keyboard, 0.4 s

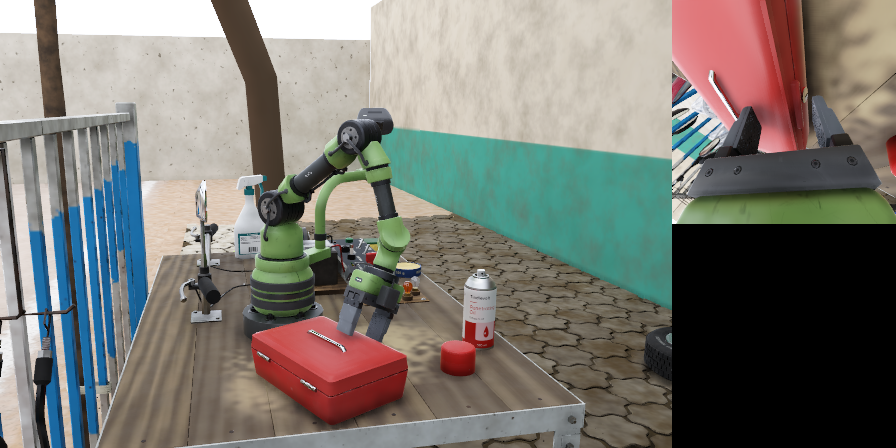R 45 405 1032, -35 90 -26, 72 44 54, 64. Camera 1362, 0 19 98, 100 0 0

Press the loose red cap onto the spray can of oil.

> d52 r13 w20 i4 l6 z12
